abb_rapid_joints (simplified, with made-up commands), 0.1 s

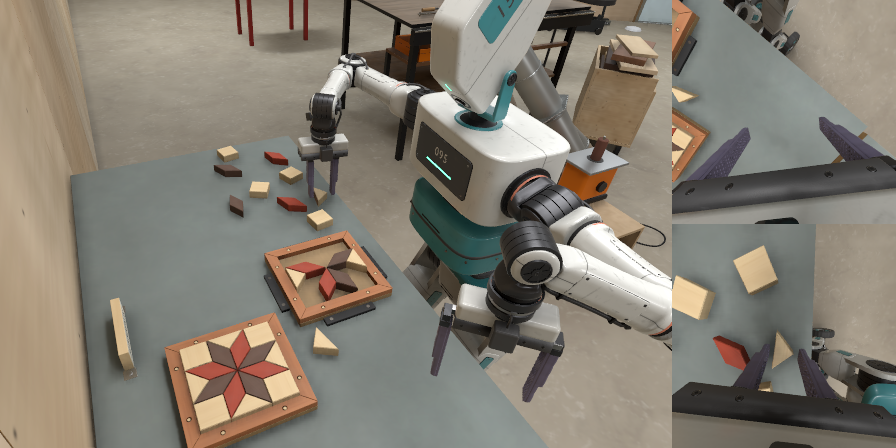R joints 93 80 -89 137 -87 92 153, 304 -305 891, 0 0 -100, -99 11 0, 52. L joints 153 85 -126 111 -75 113 -103, 330 440 1028, 0 0 -100, -77 64 0, 128. Torso joints 308. Base. Camera 726 740 1657, -32 -72 -62, -92 38 4
T_ROB_R: MoveAbsJ [92.5,80.4,-88.6,136.8,-86.9,92.3,152.6], v10, fine, tool0;
T_ROB_R: g_MoveTo 51.9;
T_ROB_L: MoveAbsJ [153.4,85.4,-126.4,111.4,-75.4,113.5,-102.6], v10, fine, tool0;
T_ROB_L: g_MoveTo 128.0;
Set_torso [308.1];
Set_base [0.0,0.0,0.0];

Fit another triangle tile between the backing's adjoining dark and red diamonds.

T_ROB_R: g_MoveTo 24.9;
